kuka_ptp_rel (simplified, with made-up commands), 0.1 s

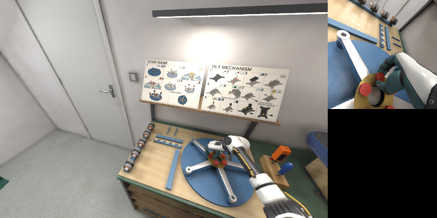R joints 8 41 83 67 -65 -47, 448 -429 114, 0 1 -100, 80 59 1, 19, tips 14 28 124, 24 62 125, 6 62 125, -10 41 63, -21 39 57. Torso joints 437. Base. Head -13 35. Camera 78 -25 817, 80 -18 -58, -22 -98 0

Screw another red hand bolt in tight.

PTP_REL {A1 -2.68, A2 -0.82, A3 3.09, A4 -6.87, A5 3.61, A6 11.56}
GRIP(2.9)
SET_index({index_x 0.1, index_y -1.0, index_z 0.0})
SET_middle({middle_x -0.2, middle_y -0.9, middle_z 0.1})
SET_ring({ring_x 0.0, ring_y 0.0, ring_z -0.9})
